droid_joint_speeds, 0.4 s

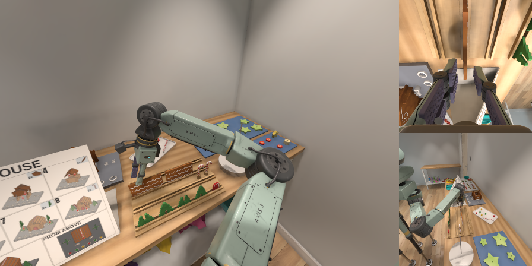R joints 66 94 -69 117 -62 90 -38, 627 31 961, -3 38 -93, -100 -6 0, 26. Torso joints 619. Base. Head -24 33. Camera 237 -36 1368, 76 -34 -55, -41 -91 0

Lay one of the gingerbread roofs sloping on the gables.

[0.02, -0.08, -0.11, 0.06, -0.11, -0.07, -0.02, 0.78, 0.000, 0.000, 0.000, 0.000, 0.00, 0.00]
